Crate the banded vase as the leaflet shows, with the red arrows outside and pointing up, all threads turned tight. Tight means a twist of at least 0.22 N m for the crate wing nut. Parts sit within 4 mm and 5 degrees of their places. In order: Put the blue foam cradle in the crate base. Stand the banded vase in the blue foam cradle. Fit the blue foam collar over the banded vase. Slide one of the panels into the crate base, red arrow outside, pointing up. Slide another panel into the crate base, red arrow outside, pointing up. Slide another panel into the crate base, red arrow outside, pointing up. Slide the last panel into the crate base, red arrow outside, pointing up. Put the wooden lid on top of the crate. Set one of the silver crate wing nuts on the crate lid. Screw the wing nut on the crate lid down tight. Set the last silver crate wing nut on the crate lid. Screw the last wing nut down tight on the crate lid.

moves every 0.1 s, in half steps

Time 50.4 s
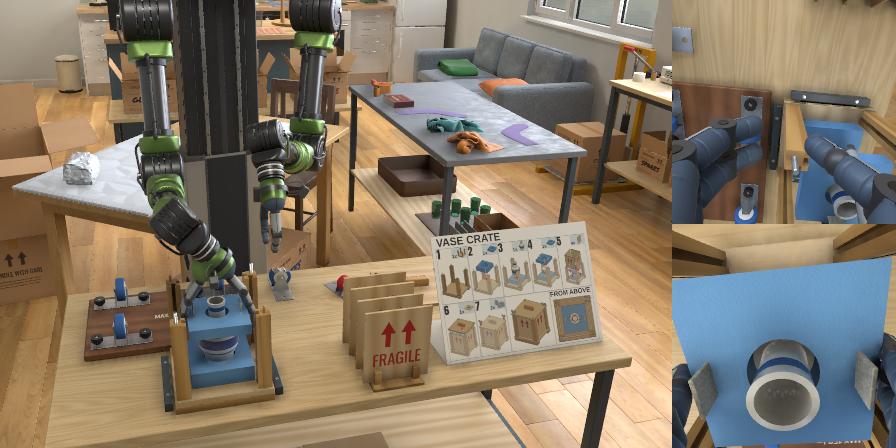C524 R438696574502600501404502472126t500423645i512573647m488573647e394645651 L465669610499600500528501404031t500524645i512476647m488477647e478646705

Rt500493496i500509495m500509495
Ri500506497m500506497
Rt500498499
Rm500502499
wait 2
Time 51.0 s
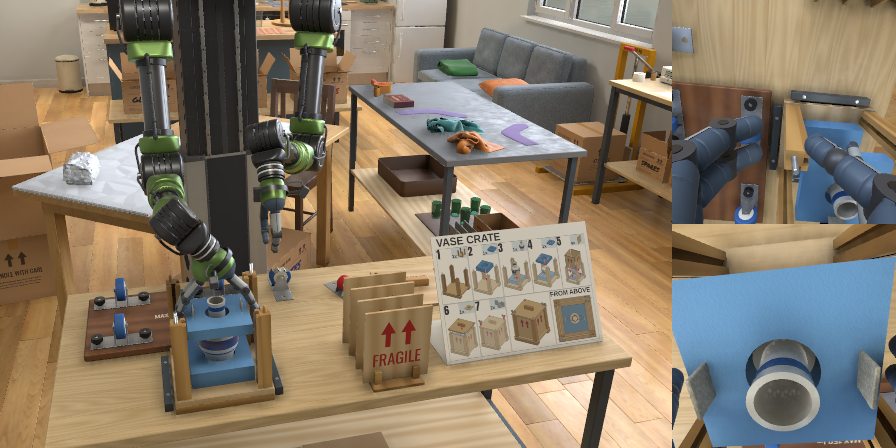C524 R438696574502600501404502472126t500416641i512582642m488582642e394645651 L465669610499600500528501404031t500524645i512476647m488477647e478646705

hold
R499484503
R499460503
R499438503
R501428502
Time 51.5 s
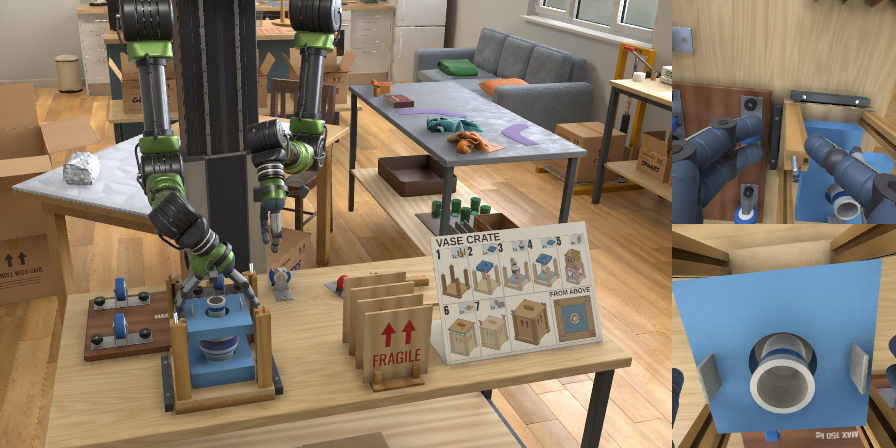C524 R438691574502600500404502472126t500416641i512582642m488582642e394645651 L465669610499600500528501404031t500524645i512476647m488477647e478646705

R501436502
hold
hold
hold
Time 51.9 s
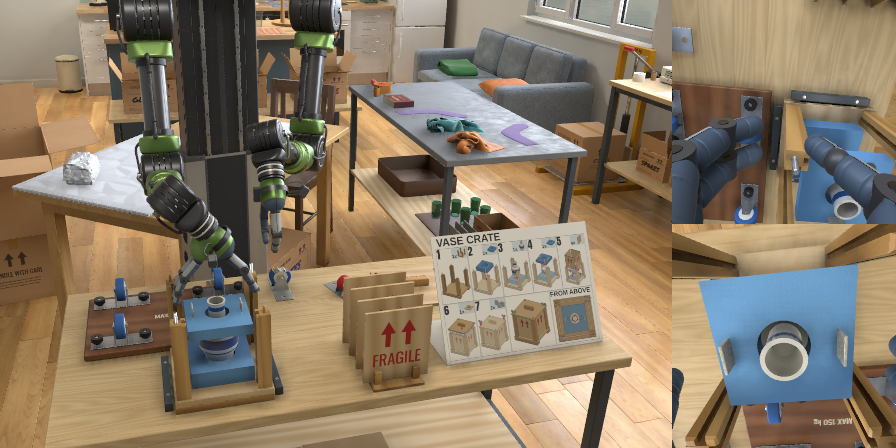C524 R438684574502600500404502472126t500416641i512582642m488582641e394644650 L465669610499600500528501404031t500524645i512476647m488477647e478646705

R499496503
hold
R503496505t500506503i500496502m500497502 L501500506
R520492511500494500500t500513505i500488505m500489505 L504508519493498504500
R544484523498484501500m500489505 L506522538487494510500
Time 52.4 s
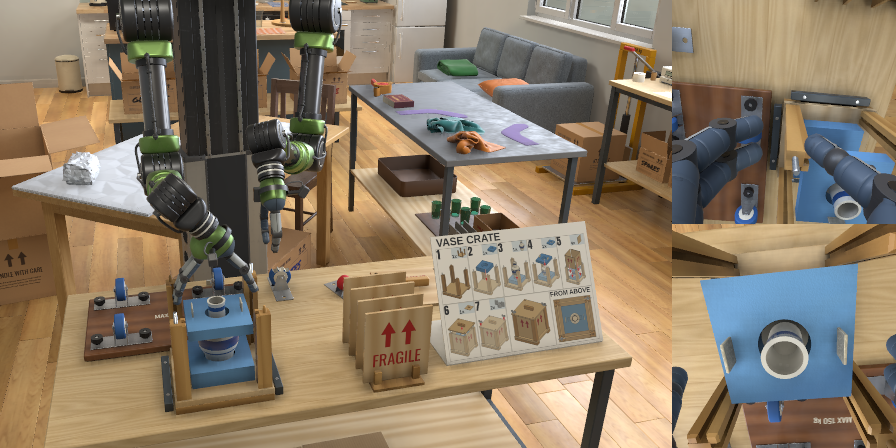C524 R439683574502600501404502472126t500421643i512579643m488580643e395644650 L465670610499600500528500404031t500524645i512476647m488477647e478647706

R575476537496468500500t500509502i500490503m500489503 L512540567474486522500
R602470551493454500500t500512501i500490501m500490501 L515554593463480531500
R624470561490440499500t500513500i500487500m500487500 L517562608454474536500
R636472569489432497500t500513500i500488500m500487500 L516560611451474536500
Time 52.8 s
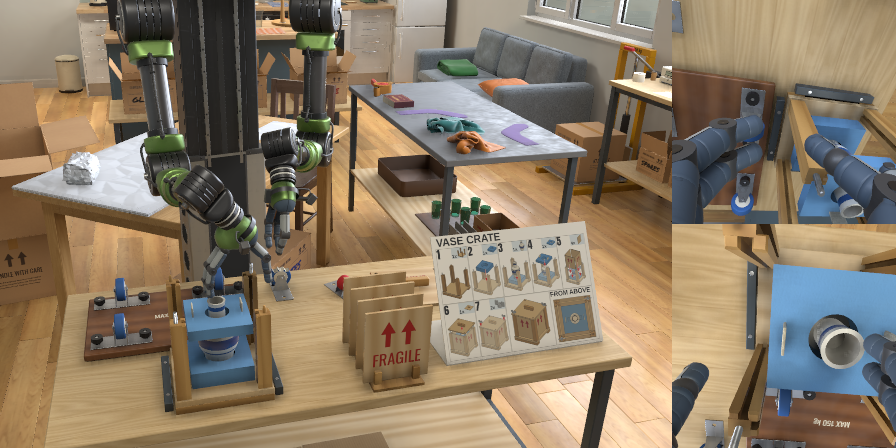C524 R452679581502600498413500451112t500436646i512564647m488565646e400643650 L467677621486597482538488408031t500524645i512476647m488477647e484650730

R640480568489426497500t500512500i500488500m500487500 L513550597459480529500
R640486568490424494500t500512500i500488500m500487500 L509538574468486521500
R639492567488424491500t500512500i500488500m500487500 L505524544481492511500
R637498568486424488500t500512500i500488500m500487500
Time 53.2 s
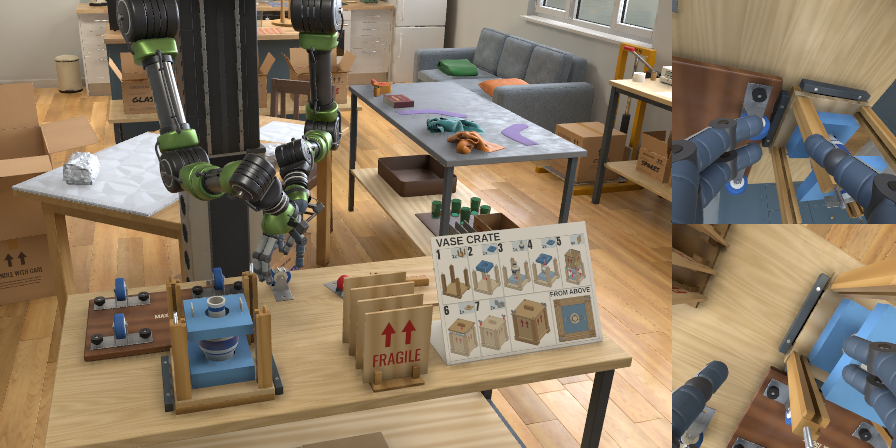C524 R475677592506600492440497420082t500450646i512550647m488550646e410641648 L468684634476589461549476416031t500524645i512476647m488477647e488646755

R637500568484426484500t500512500i500488500m500487500
R637502568484426484500t500512500i500488500m500488500
R637508568486426485500t500512500i500488500m500488500
R637514568491426489500t500512500i500488500m500488500 L498498504
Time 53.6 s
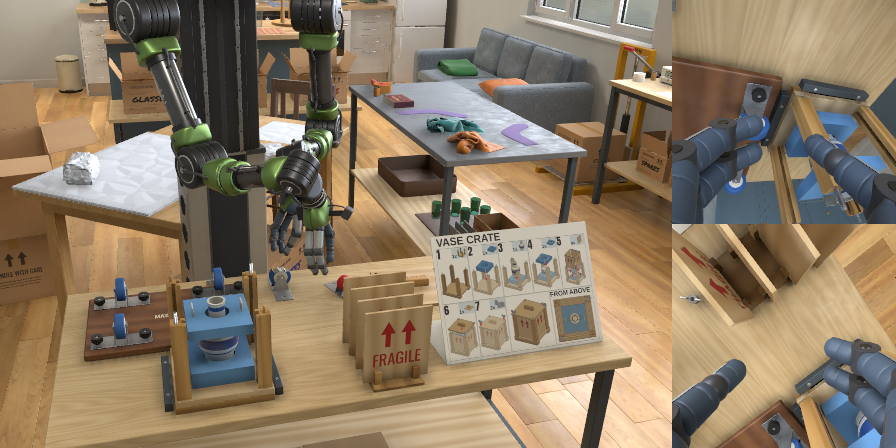C524 R498677602518598489477493403054t500464646i512536647m488536646e421637649 L469685635476588460550475417031t500524645i512476647m488477647e489646757

R633524564497426495500t500511500i500488500m500488500
R625530559501430502500t500505500i500495500m500495500
R601530550502442503500t500504500i500495500m500495500
R576524539501458502500i500498500m500499500
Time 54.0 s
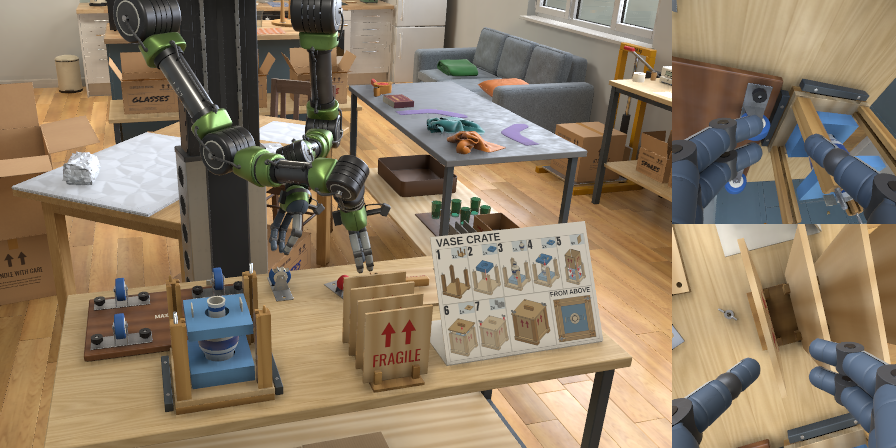C524 R519682612522598496516492402036t500473646i512527647m488526646e438625645 L469685635476588460550475417031t500524645i512476647m488477647e489646757

R543516526500476500500t500506498i500496499m500497499
Rt500502500i500499500m500499500
Rt500504499i500497500m500497500
Rt500500501i500499500m500500501
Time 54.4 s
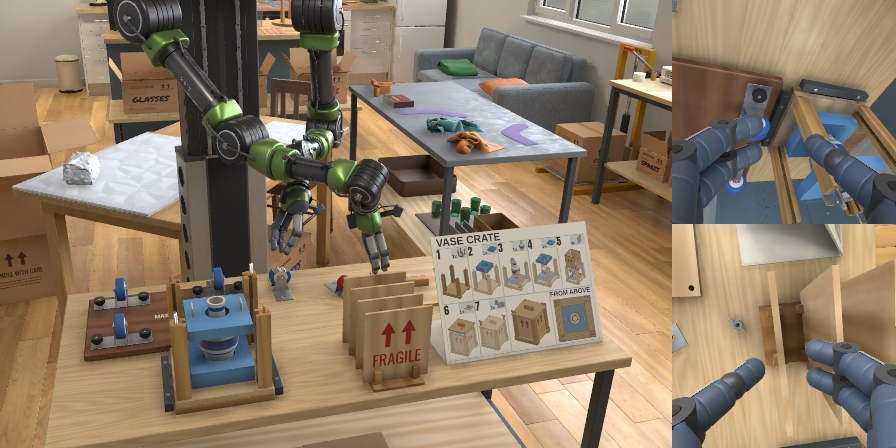C524 R525684615522598498526492404030t500477645i512524646m488524646e443620645 L469685635476588460550475417031t500524645i512476647m488477647e489646757

Rt500498500i500499500
hold
Rt500498500
hold
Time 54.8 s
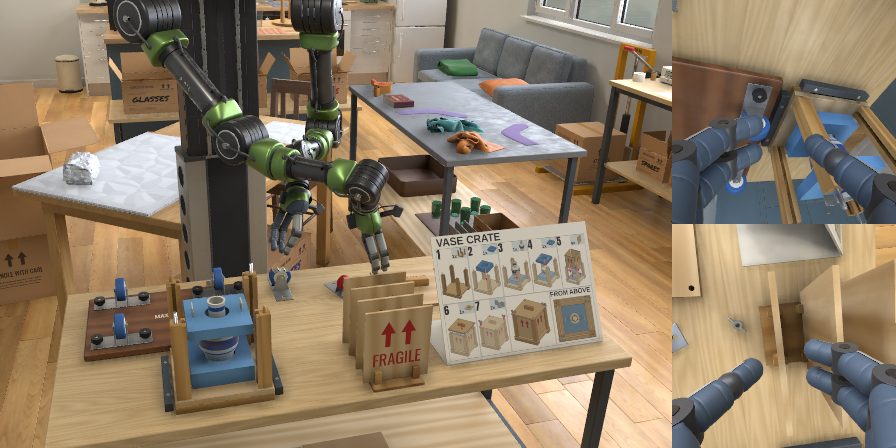C524 R525684615522598498526492404031t500476645i512523646m488524647e443620645 L469685635476588460550475417031t500524645i512476647m488477647e489646757

R496498500 L496500500
R493498500
hold
L496500500
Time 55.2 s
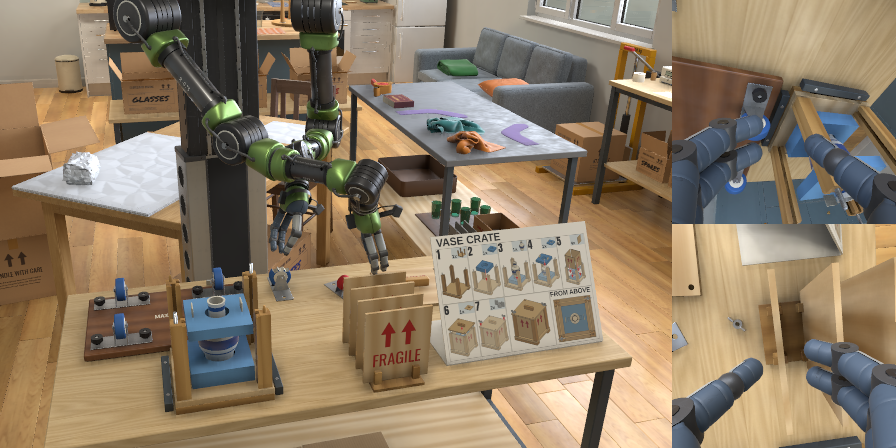C524 R524684615522598498526492404031t500475645i512523646m488524647e443620645 L468685635476588460550475417031t500524645i512476647m488477647e489646757

hold
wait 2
R498514504t500504500i500496500m500495500
R498528504502498499500
R498538504t500504500i500496500m500494500
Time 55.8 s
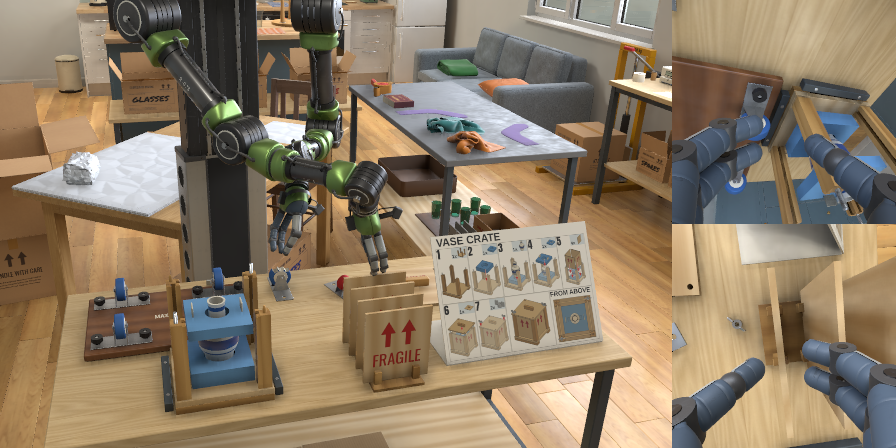C524 R524686615522598498526492404026t500478645i512521646m488521647e443620645 L468685635476588460550475417031t500524645i512476647m488477647e489646757

R497538502t500504500i500496500m500494500
R497534502t500504500i500496500m500494500
R497528502499500498500t500504500i500496500m500494499
Rt500504500i500496500m500494499
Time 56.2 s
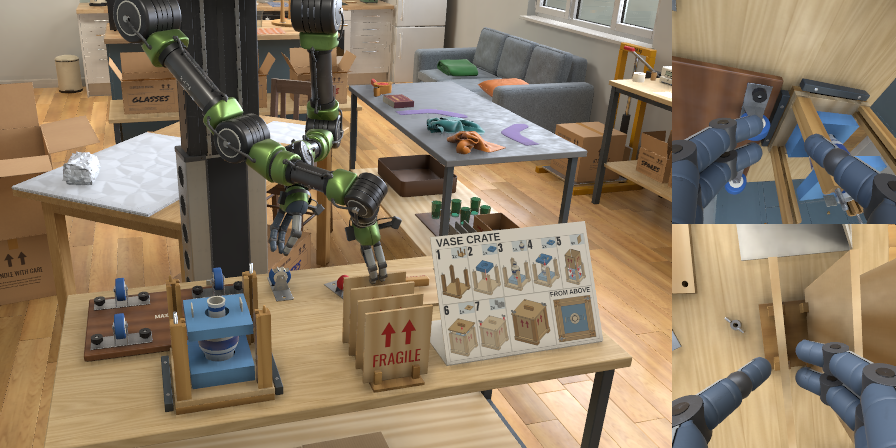C524 R524692615522598499527493404016t500482645i512517646m488515647e444619644 L468685635476588460550475417031t500524645i512476647m488477647e489646757

Rt500504500i500496500m500495500
R497502502t500504500i500496500m500496500
Rt500504500i500496500m500496500
Rt500504500i500495500m500495500
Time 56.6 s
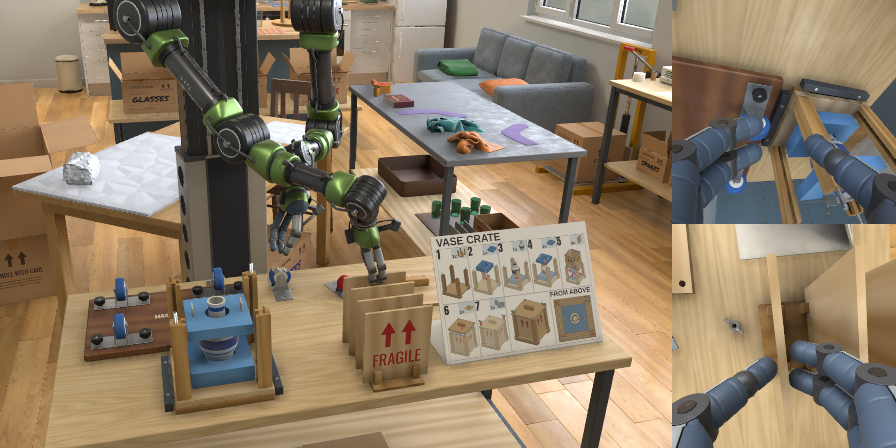C524 R524693616523597499527492404008t500486645i512513646m488510646e444619644 L468685635476588460550475417031t500524645i512476647m488477647e489646757

R498498501t500504500i500495500m500495500
Rt500499500i500495500m500501500
Ri500495500
Rt500505498i500497499m500495498
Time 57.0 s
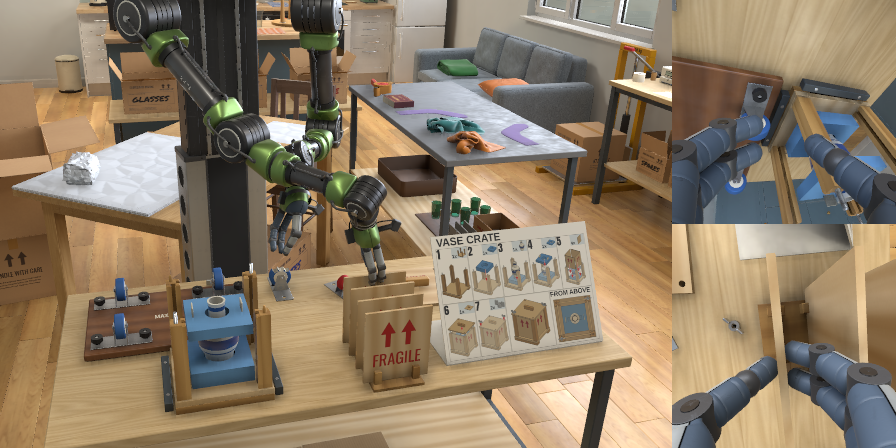C524 R524693615523597499527492404004t500487646i512509647m488509647e444619644 L468685635476588460550475417031t500524645i512476647m488477647e489646757

Rt500516493i500491495m500487495
Rt500525487i500485491m500480491
Rt500525486i500482490m500480490
Rm500480490
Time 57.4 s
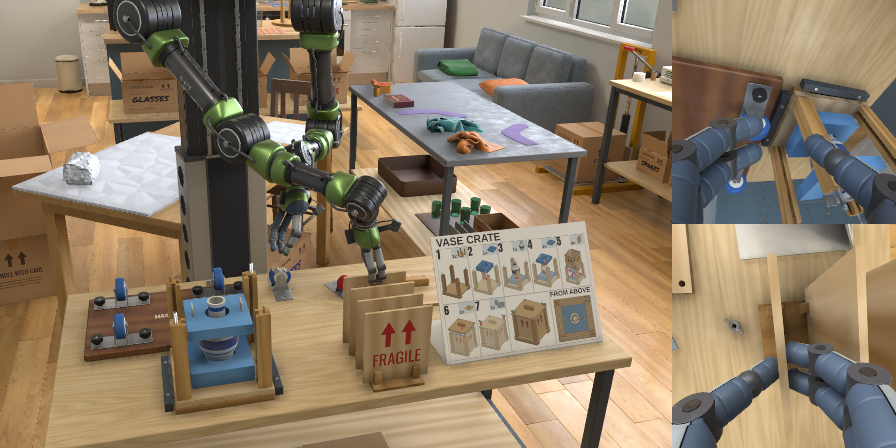C524 R524693616522597499527492404000t500490644i512507646m488507646e444619644 L468685635476588460550475417031t500524645i512476647m488477647e489646757

hold
Rm500479490
hold
hold
R498484501 L503496510502496503500
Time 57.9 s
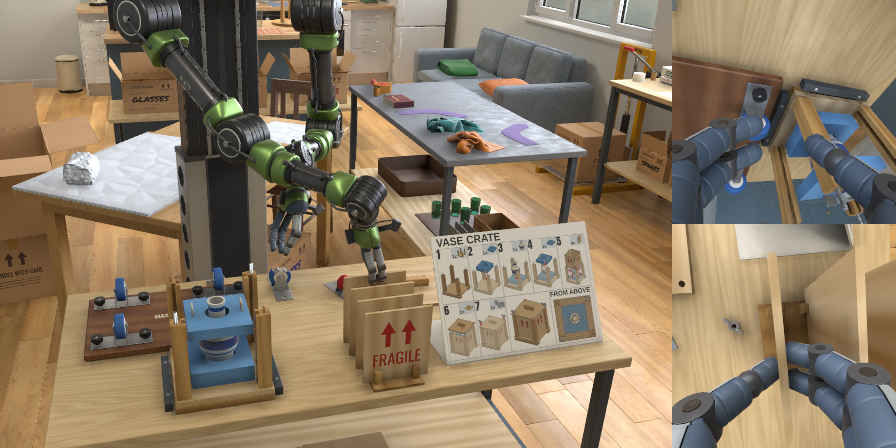C524 R524693615523597498527492404000t500490644i512507646m488507646e444619644 L468685635476588460550475417031t500524645i512476647m488477647e489646757

R497466502 L508494518502492508500
R490436503500504500500 L517492532505488513500
R480414505500512500500 L521492543508482518500
R467402508499530494500 L527490554510476524500
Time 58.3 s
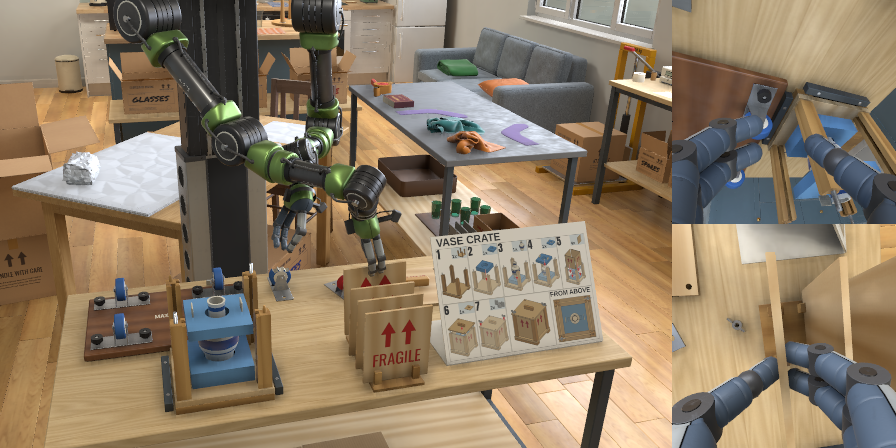C524 R524686616523597498525492403000t500490644i512507646m488507647e442622645 L471684639473588460556481419031t500524645i512476647m488477647e488645760

R453398511497548488500 L532490562510470529500
R438390518500566488500 L536490565510468533500
R426378520502576492500 L536490565509466534500
R422368521504584500500 L533490560508470533500
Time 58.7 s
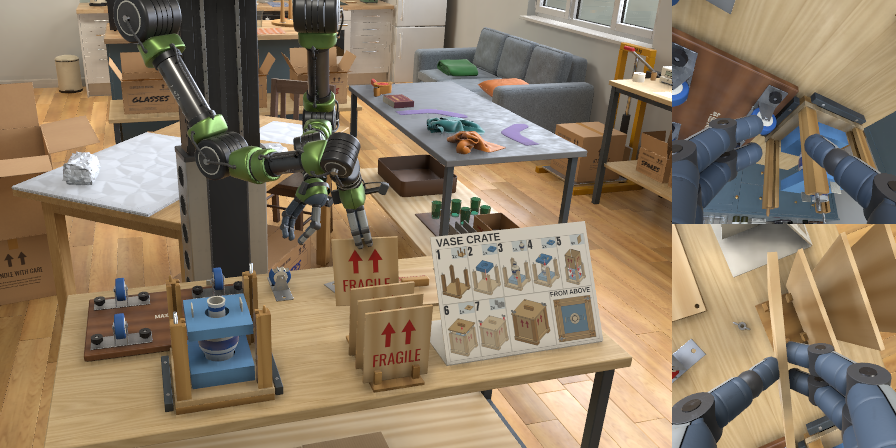C524 R517671617526596491499491400000t500490644i512507646m488507647e430633651 L476683647465585460569494428031t500524645i512476647m488477647e484641770

R419366520506588503500t500523488m500479489 L530490554505474527500
R420372517505590504500 L524492544503480521500
R418380514505592504500 L518494534502486515500
R412394508501594502500 L510496522
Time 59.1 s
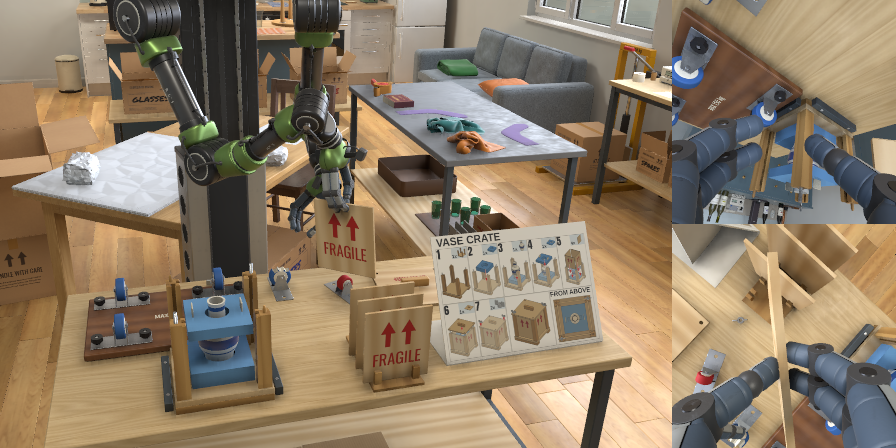C524 R503648619517597481447492415000t500490644i512507646m488507647e423638655 L480681656458580456579508439031t500524645i512476647m488477647e476637777

R403408501500594500500
R394424490500594500500
R386440479500594500500
R380458469499594498500
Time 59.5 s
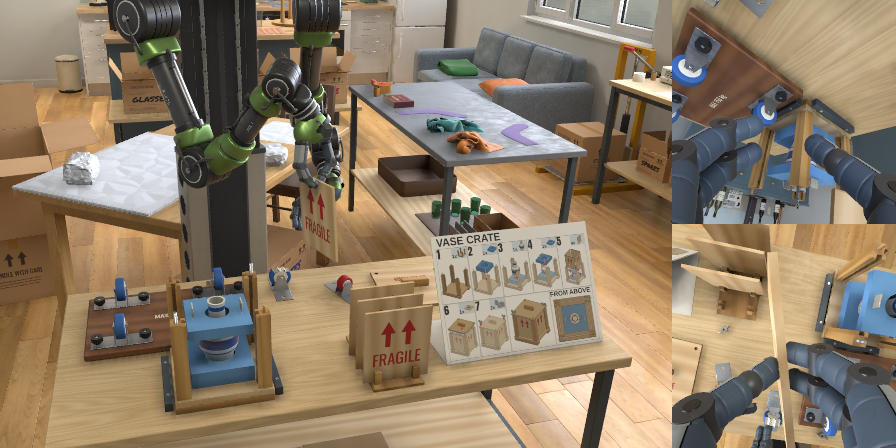C524 R486634618505597475412493453000t500490644i512507646m488507647e418641657 L481681658457579456579509440031t500524645i512476647m488477647e474636777

R375476462497594499500m500478488
R374486456498594501500
R372494448498594501500
R375494434497594502500
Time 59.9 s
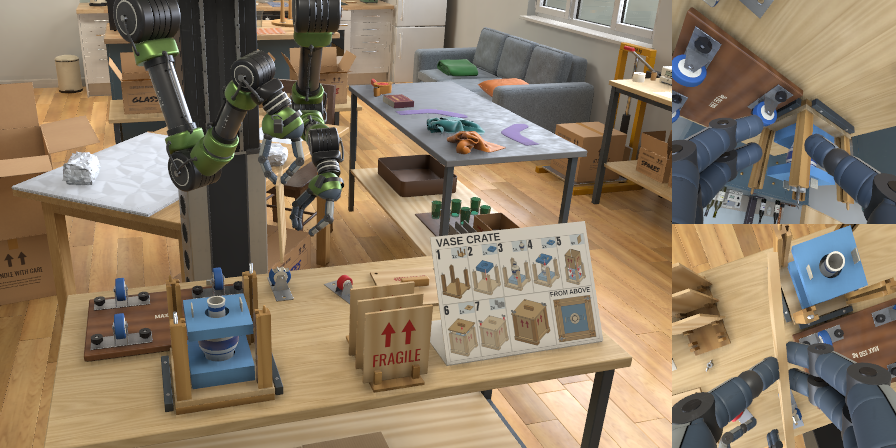C524 R467631610493597476400493503000t500490644i512507646m488507646e411643659 L481681658457579456579509440031t500524645i512476647m488477647e475636777

R381492419497592502500
R405486401497588502500
R430482388498580504500
R460482393498564504500
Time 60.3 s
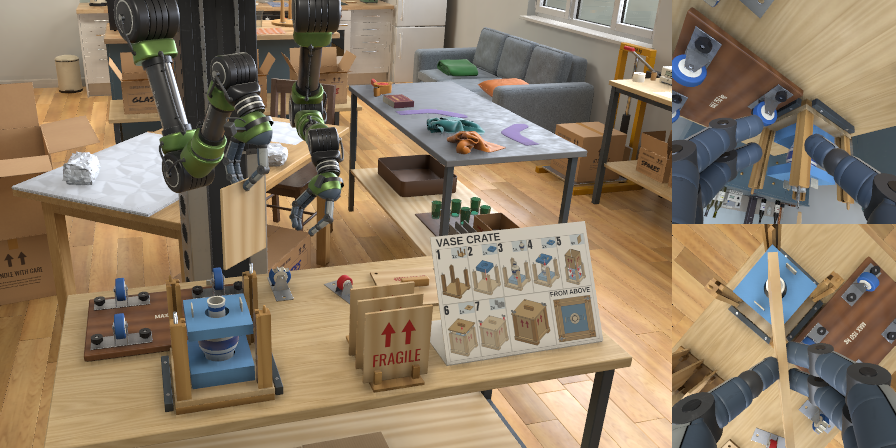C524 R451630598483597481411493546000t500490644i512507646m488507646e409643654 L481681658458579456579509440031t500524645i512476647m488477647e475636777

R481484412499548503500
R493488444
R498492473498514501500
hold
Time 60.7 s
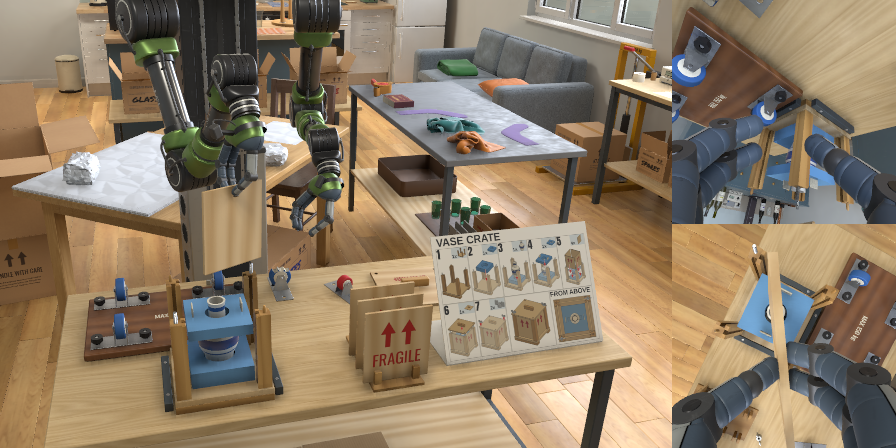C524 R448628584477596486427492567000t500490644i512507646m488507646e413639647 L481681657458579456579509440031t500524645i512476647m488477647e475636778

hold
hold
hold
B500502497
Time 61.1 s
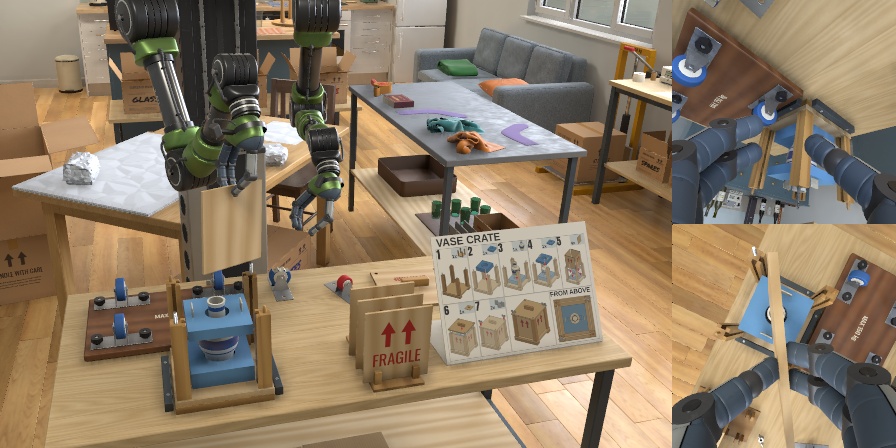C524 R448628584477596486427492568000t500490644i512507646m488507646e413639647 L481681658458579456579509440031t500524645i512476647m488477647e475636778

B502510487
B504520473
Rt500522488m500477487 B506531459
B508540448
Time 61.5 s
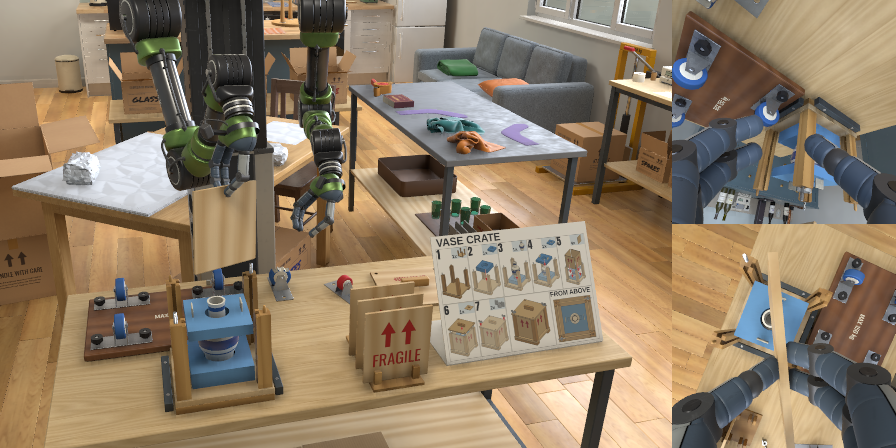C524 R444628584476596487431493572000t500490644i512507646m488507646e415639650 L482681656456579459576509436031t500524645i512476647m488477647e486636776

B511548439
B513553431
B513556426
B514556424
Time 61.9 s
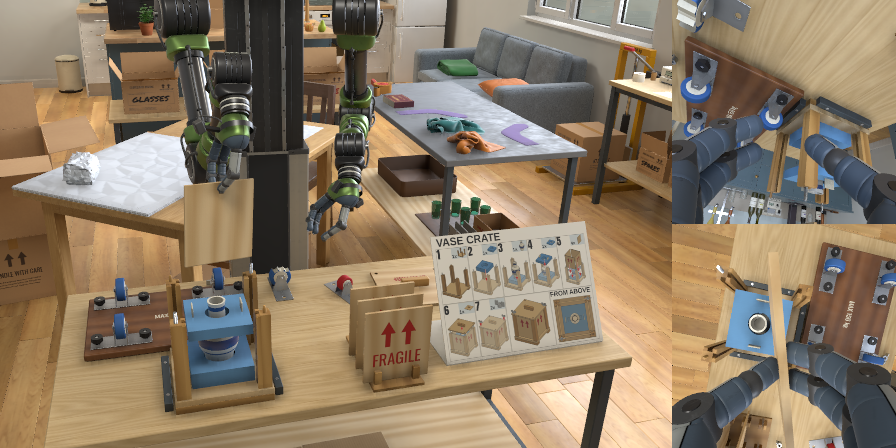C524 R440627589473596492448493585000t500490644i512507646m488506646e423639658 L492681650447579469560509421031t500524645i512476647m488477647e517636767

B514555426
B513552430
B511547437
B509540446
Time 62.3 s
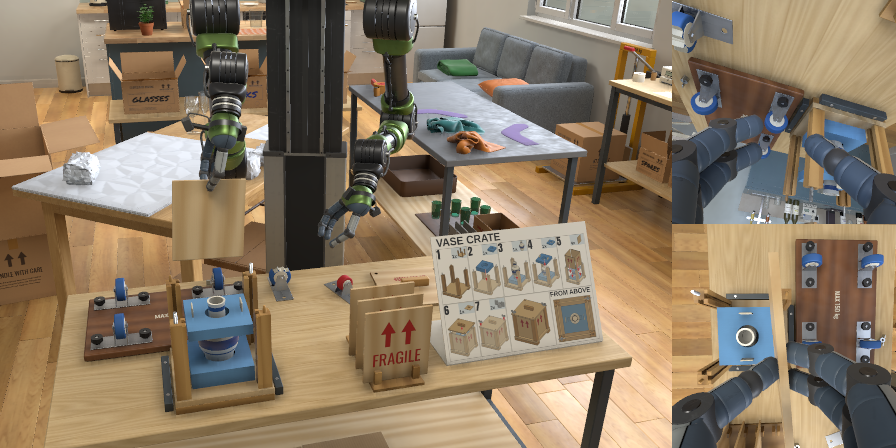C524 R434628592472596498467492594000t500490644i512507646m488506646e432639664 L498681642442579481543509410031t500524645i512476647m488477647e547636751

B506532457
B504522470
B502511485
hold
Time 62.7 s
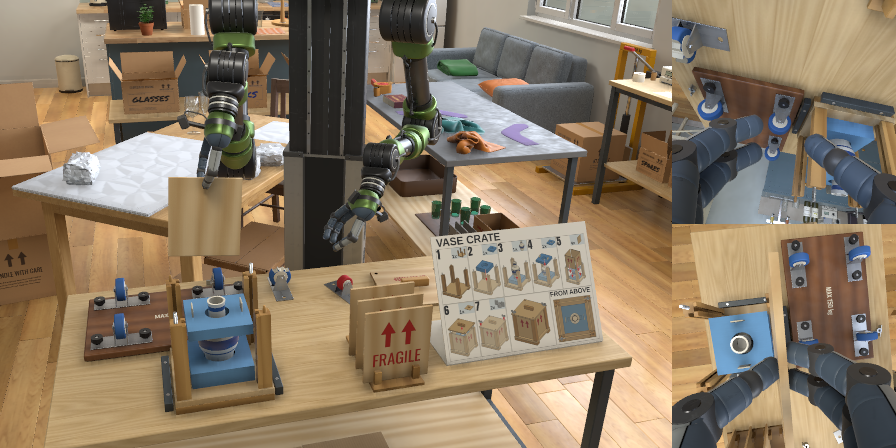C524 R432628595472596501476492597000t500490644i512507646m488506646e436639666 L500681638440579486534510406031t500524645i512476647m488477647e560636742

hold
hold
hold
hold
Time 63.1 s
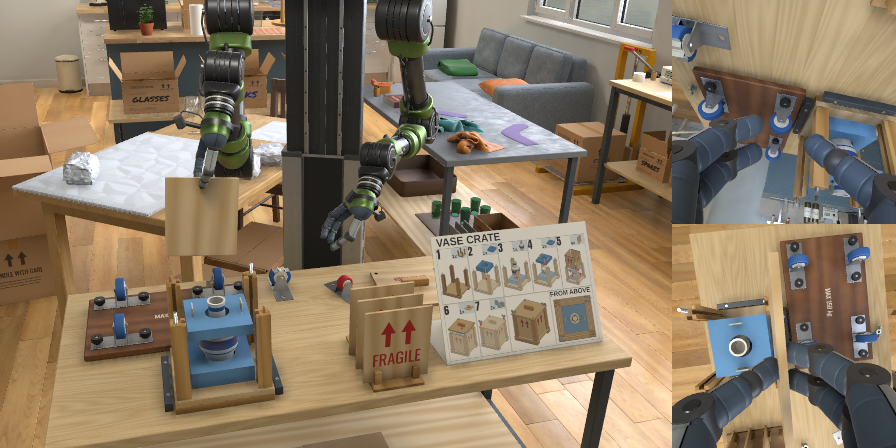C524 R431628595473596501476493597000t500490644i512507646m488506646e436639666 L499681638441579486534509406031t500524645i512476647m488477647e559636743

hold
hold
Rt500521489m500477486
hold
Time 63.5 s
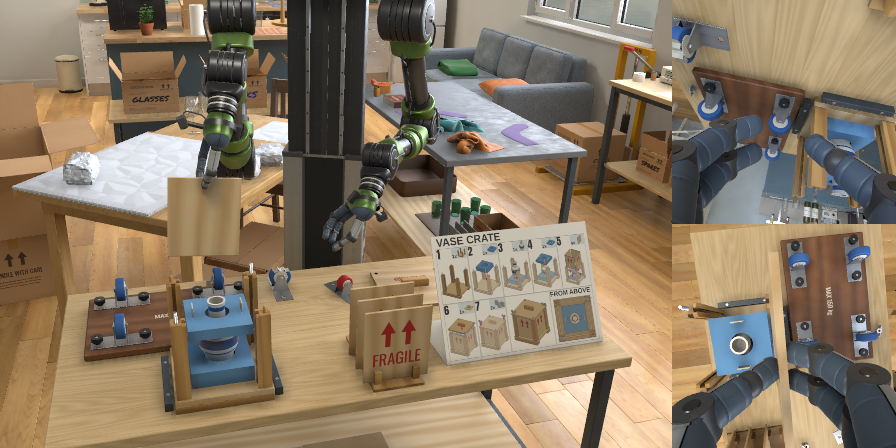C524 R432628595472596501476492597000t500490644i512507646m488506646e436639666 L500681638440579486534509406031t500524645i512476647m488477647e559636743

hold
hold
hold
hold
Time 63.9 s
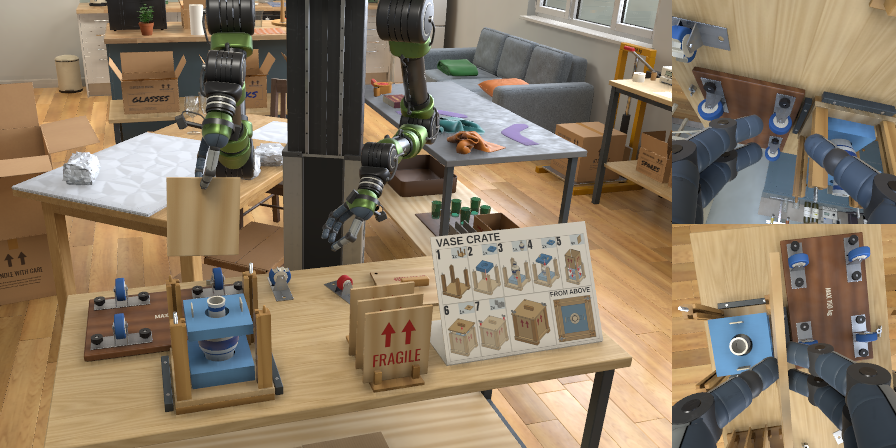C524 R431628595472596501476492597000t500490644i512507646m488506646e436639666 L499681638441579486534509406031t500524645i512476647m488477647e559636743

R512520505503496501500
R520542507507490500500
R520562507
R515564505
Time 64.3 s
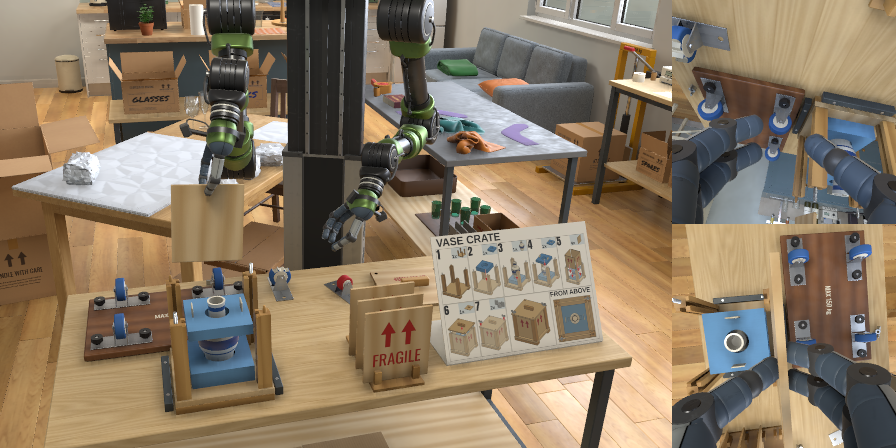C524 R434633595472596502472490596000t500490644i512507646m488506646e436640669 L499681638441579486534509406031t500524645i512476647m488477647e559636743

R508548505
R502526503
hold
hold
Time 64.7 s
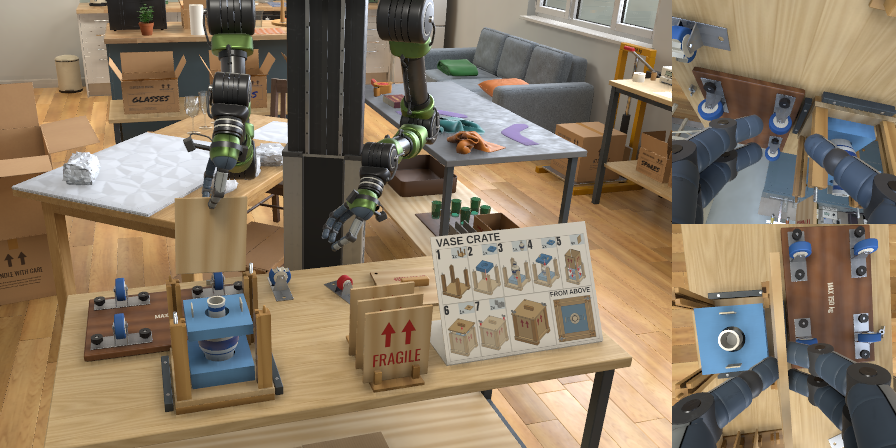C524 R435639595472596503472489595000t500490644i512507646m488506646e436642673 L499681638441579486534509406031t500524645i512476647m488477647e559636743

hold
hold
R499500503
R499506503
R499510503500498500500
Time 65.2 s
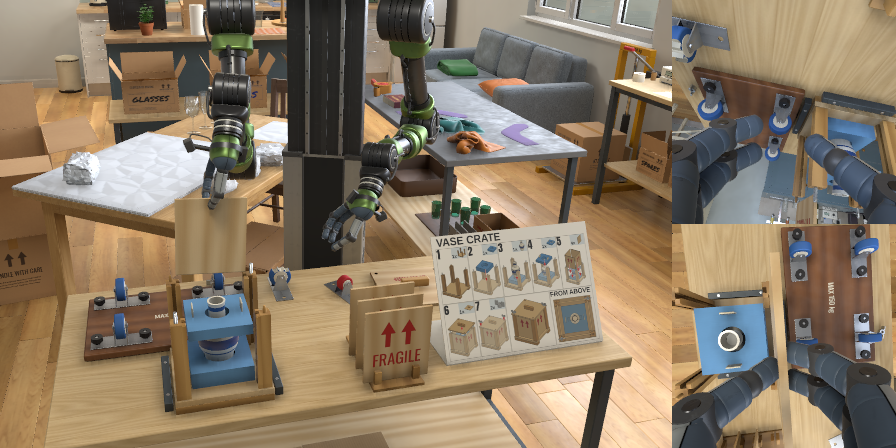C524 R435639595472596503472489595000t500490644i512507646m488506646e436642674 L499681638441579486534509406031t500524645i512476647m488477647e559636742

R499512503
R499512503
R501514502
R502514503
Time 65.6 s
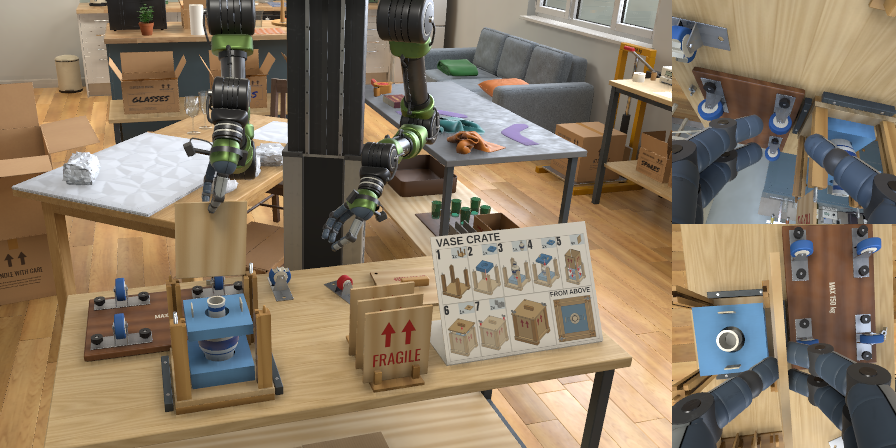C524 R435642595472596502471489595000t500490644i512507646m488506646e436643675 L499681638441579486534509406031t500524645i512476647m488477647e559636743

R502514503501500497500
R502512503
R498512501500500496500
R496510500
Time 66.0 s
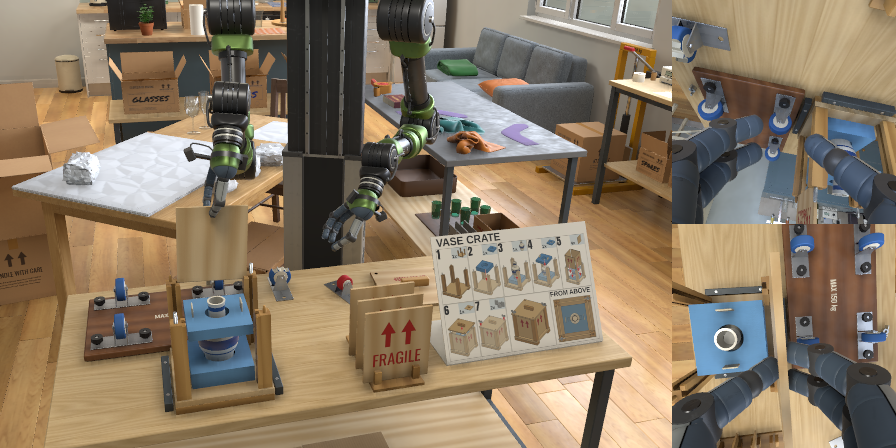C524 R435644595473596503471489595000t500490644i512507646m488506646e435644676 L499681638441579486534509406031t500524645i512476647m488477647e559636742

R496508500501500497500
R497504502
hold
Rt500521490m500476486
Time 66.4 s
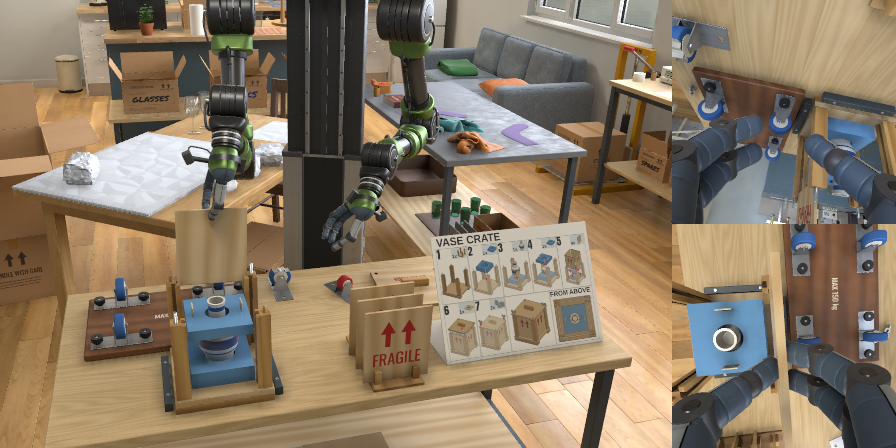C524 R434646595474597503470489595000t500490644i512507646m488506646e435644677 L499681638441579486534509406031t500524645i512476647m488477647e559636742

hold
hold
R492516502500500496500
R487538501500500493500
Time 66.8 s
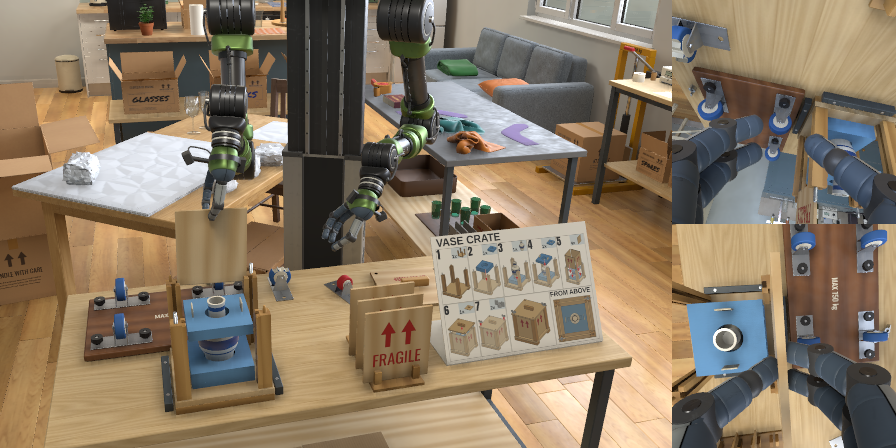C524 R434646595475597503470489595000t500490645i512507646m488506646e435644677 L499681638440579486534509406031t500524645i512476647m488477647e559636742

R487570501
R491594501
R497614502
R499624503
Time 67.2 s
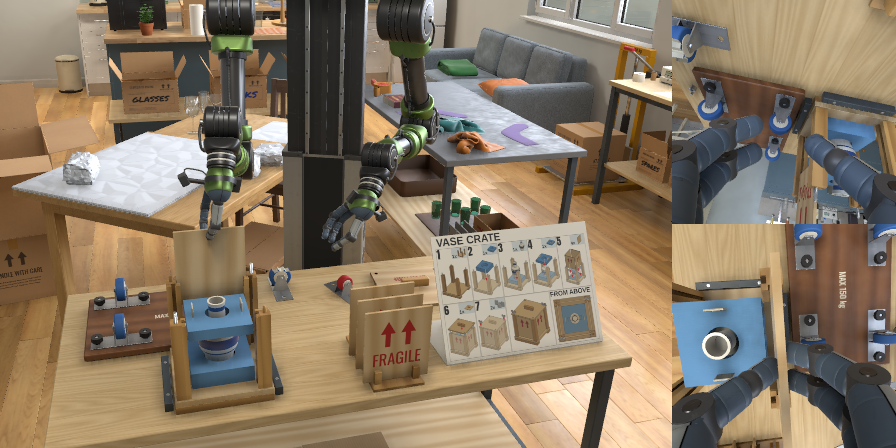C524 R433657595477597504470489595000t500490645i512507646m488506646e433646684 L499681638441579486534509406031t500524645i512476647m488477647e559636742

R500628504
R499624503
R499604503
R499578503
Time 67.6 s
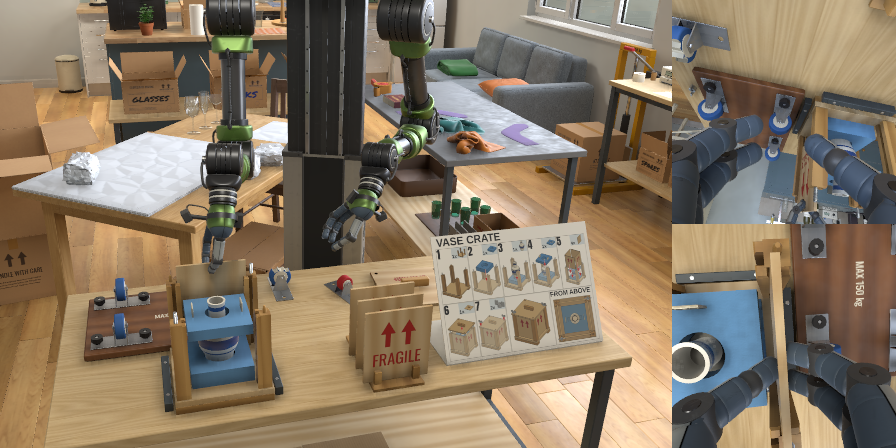C524 R433677595477597504470489595000t500490645i512507646m488506646e433648692 L499681638441579486534509406031t500524645i512476647m488477647e559636742

R499554503
R499538503
R499522503
hold
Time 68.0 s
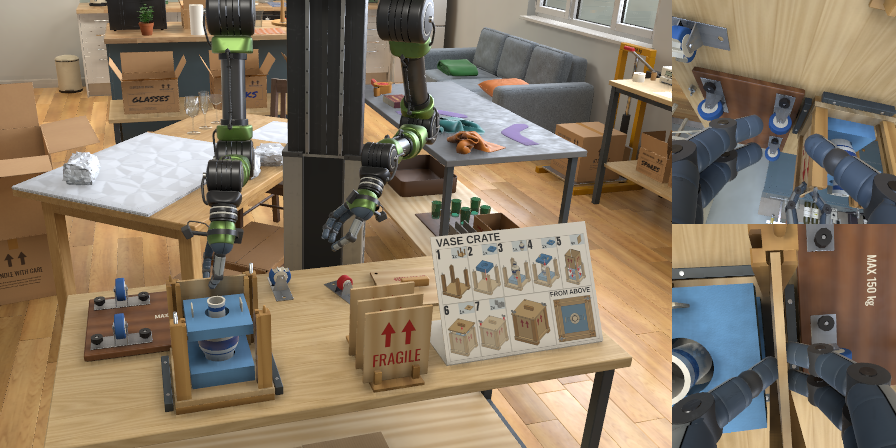C524 R432687595477597504470489595000t500490645i512507646m488506646e432648694 L499681638441579486534509406031t500524645i512476647m488477647e559636742

hold
hold
Rt500516493i500487494m500482490 L510496482501500497500
R499496503t500506498i500495498m500493497 L525492460501502495500
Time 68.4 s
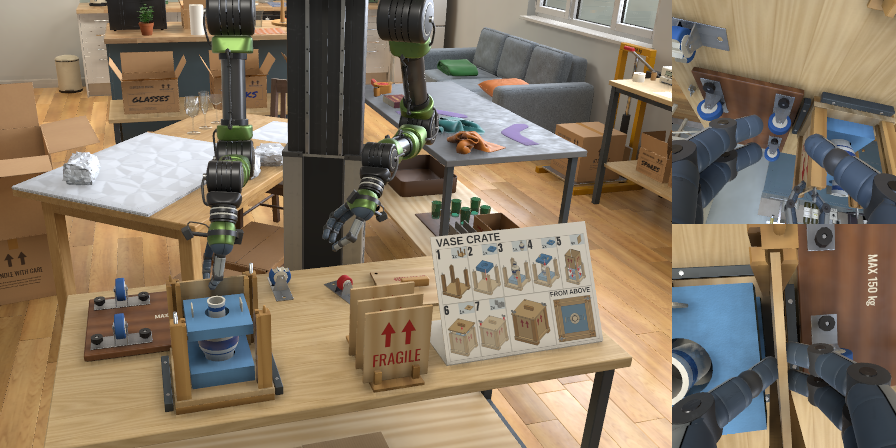C524 R432687595477597503470490595000t500490645i512507646m488506646e432648694 L500681637441580486534509406031t500524645i512476647m488477647e558637742

R499476503t500499500i500501500m500501500 L543488426504504486500
R492452502501500497500t500498500i500502500m500502500 L557486399505506481500
R455434503500498484500t500497500i500503500m500503500 L568484379506506475500
R412432505500494465500t500497500i500504500m500504500 L575488370508508474500
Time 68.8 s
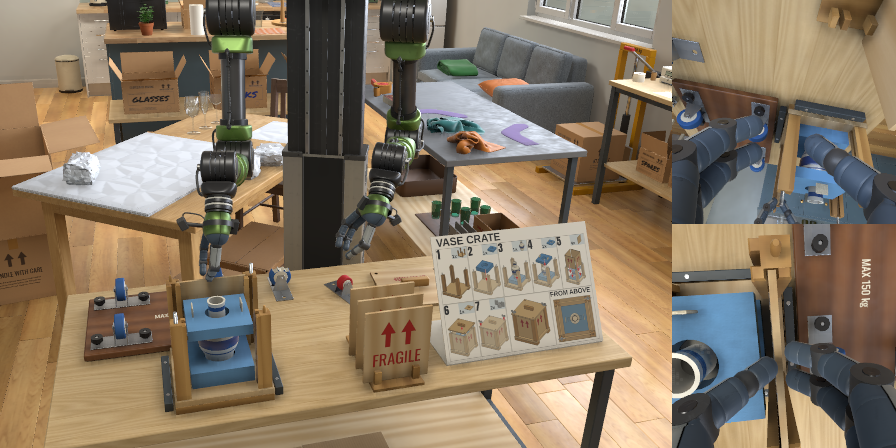C524 R429681595482598503469491595006t500486645i512510646m488509646e432648693 L509679621449585491532509406031t500524645i512476647m488477647e546644730

R371446506501490442500t500488500i500513500m500515500 L577492367507508473500
R347458509499486424500t500490500i500513500 L576498365508508470500
R334468509500484409500t500492500 L576504365507508468500
R329470510499482403500 L575512368507508468500
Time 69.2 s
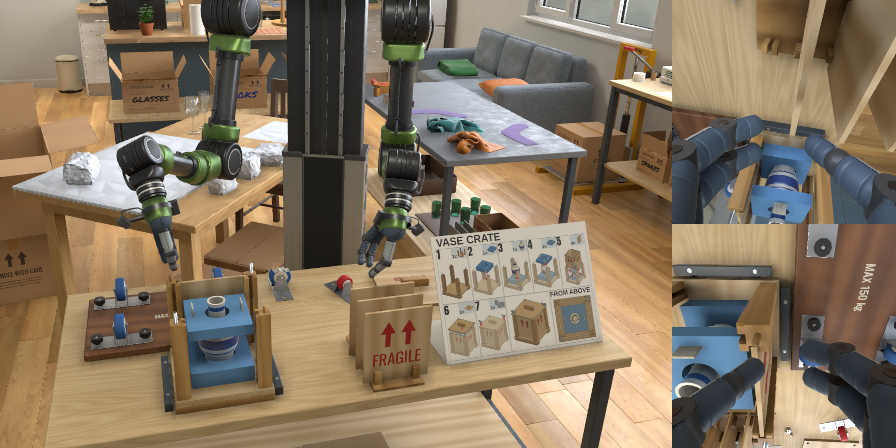C524 R407675595523597506461504592028t500476645i512522646m488522646e422646686 L522680599463593497529509405031t500524645i512476647m488477647e541650704

R331472509500482405500 L574518373506508471500
R341472510500484414500 L571520380504506475500
R364476510501488430500 L560518400502504480500
R397480510502492448500 L549514422503504485500
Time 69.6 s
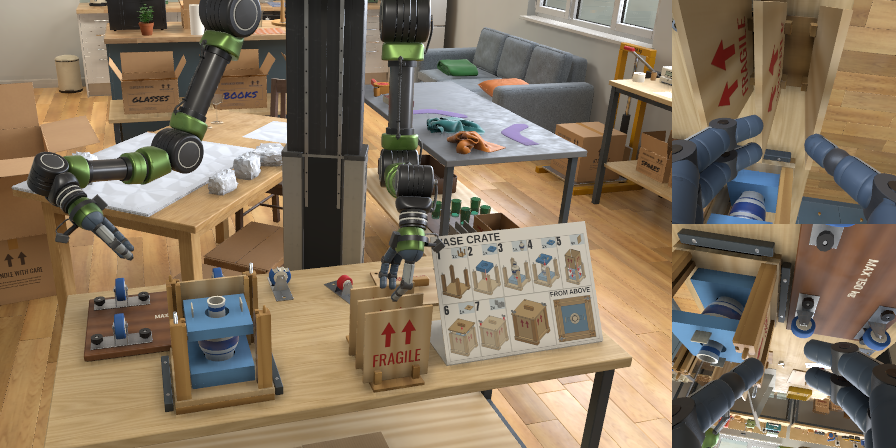C524 R383671596563577510459522589030t500476645i512523646m488523646e400636673 L533683580475597501527508404031t500524645i512476647m488477647e541649683

R438486509501494469500 L533508453
R472490507
R491494505500498496500
L504500500
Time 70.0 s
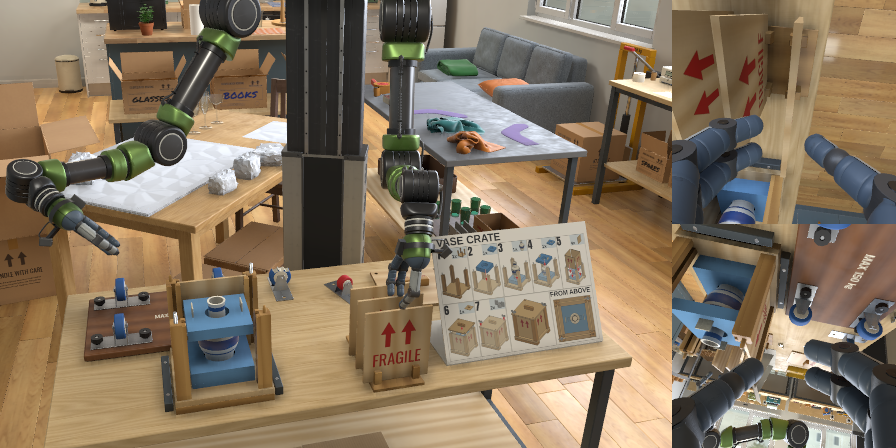C524 R377669597570570512460525588030t500476645i512523646m488523646e391630668 L536684576478598502526508404031t500524645i512476647m488477647e541647676

hold
hold
R503500501
L501506502t500496500i500506500m500505500
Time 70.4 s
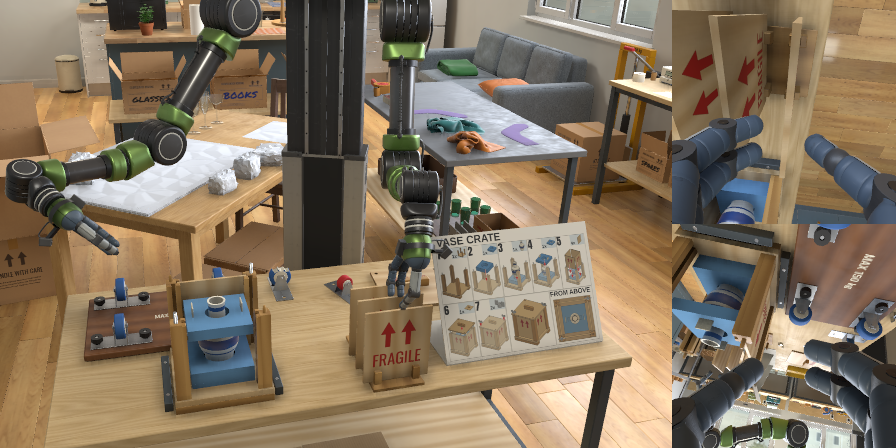C524 R377669597570570512460525588030t500476645i512523646m488523646e390630668 L536684576478598502526508404031t500524645i512476647m488477647e541647676

L501522502
L503534501498498501500t500496500m500505500
L503540501t500496500i500506500m500505500
L503538501t500496500i500506500m500505500
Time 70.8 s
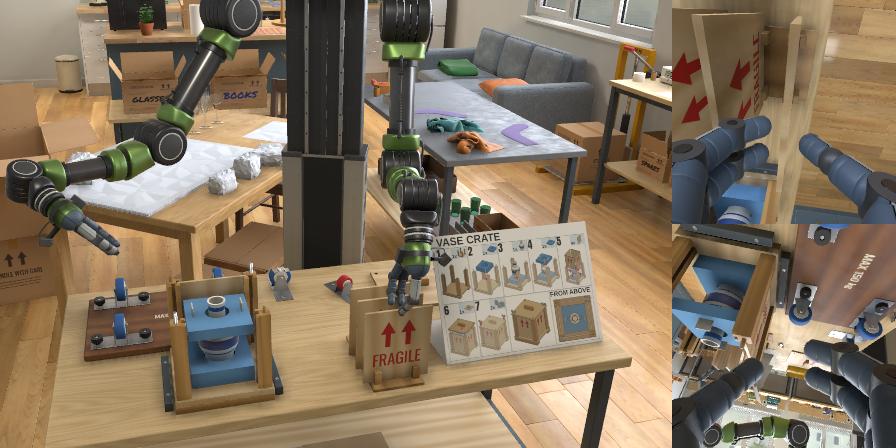C524 R377669597570570512460525588030t500476645i512523646m488523646e390630668 L536688576478597502526508404021t500520645i512482647m488482647e541648677

L502534503t500496500i500506500m500505500
L501526502t500496501i500506500m500505500
Lt500496501i500506500m500505500
Lt500495500i500506500m500505500
